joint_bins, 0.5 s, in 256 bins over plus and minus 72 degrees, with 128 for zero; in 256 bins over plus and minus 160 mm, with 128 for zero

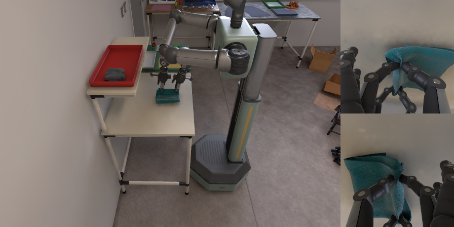R joints 97 28 -123 108 -55 -11 -108, 503 -126 52, 15 5 -99, 9 -100 -4, 2, tips 0 -12 143, 23 83 143, 0 8 146, -23 80 144. L joints 88 -14 -113 98 -71 -23 117, 393 -135 50, 31 -6 -95, -5 100 -8, 1, tips 0 17 142, 23 -78 145, 0 -1 146, -23 -80 144. Torso joints 767. Base. Camera 366 1243 1039, 4 -74 -67, -100 -3 -2

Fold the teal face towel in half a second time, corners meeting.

135 123 135 132 120 135 138 0 128 128 128 128 125 129 128 128 128 128 128 128 141 135 132 144 126 135 136 0 128 128 128 128 128 128 128 128 128 128 128 128 124 128 128 128
